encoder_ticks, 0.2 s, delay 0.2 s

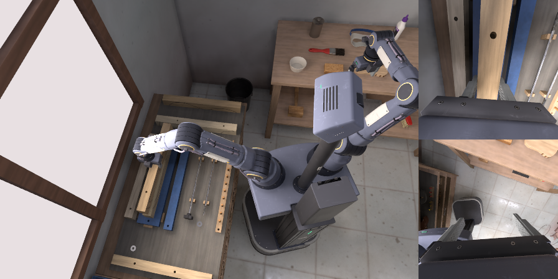R joints 9 -1 -4 98 -20 79 -10, 355 -370 400, 0 0 -100, 0 -100 0, 110. L joints 63 33 -7 76 -4 53 -88, 250 678 167, 0 -1 -100, -39 -92 0, 44. Torso joints 595. Base. Camera -368 391 1517, 46 -1 -89, -20 -98 -9
2153,2034,1998,3165,1821,2945,1929,110,2761,2420,1973,2910,1998,2655,1043,44,595,0,0,2048

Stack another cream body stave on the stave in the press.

2153,2034,1998,3165,1822,2945,1929,110,2771,2436,1977,2918,2007,2623,1041,34,595,0,0,2048
